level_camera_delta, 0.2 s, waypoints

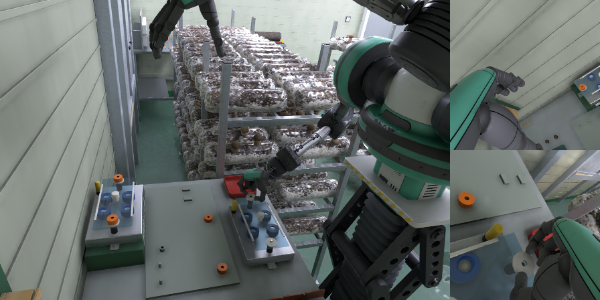R 130 646 834, 0 100 -1, -77 1 64, 16, tips 17 24 107, 17 67 108, 6 45 64, -10 42 57, -22 41 53. L -58 114 578, 0 100 0, 98 0 22, 96, tips 15 12 123, 21 -106 124, 4 -106 125, -13 -107 122, -28 -104 102. Base. Camera 720, 3 48 87, 100 -6 0

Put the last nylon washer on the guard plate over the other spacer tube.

R500503500500500500485t500503498i500495498m500500501r500500500l500500500 L500500500 B500500500
